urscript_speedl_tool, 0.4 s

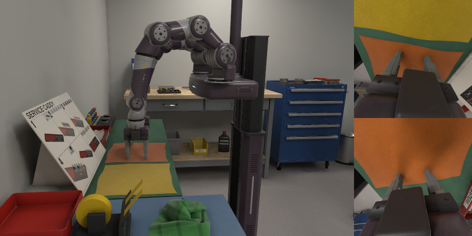R -174 414 1292, 0 100 0, -100 0 -7, 61. L -160 414 1106, 1 100 0, -100 1 -5, 61. Base. Camera 431, 0 22 97, 100 -1 0

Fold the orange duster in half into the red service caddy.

speedl(in_tool([0.000, 0.002, 0.011, 0.00, 0.00, 0.00]), a=5) # right
rq_move(90) # right
speedl(in_tool([0.000, 0.000, 0.009, 0.00, 0.00, 0.00]), a=5) # left
rq_move(91) # left
set_base([0.000, 0.000, 0.000])
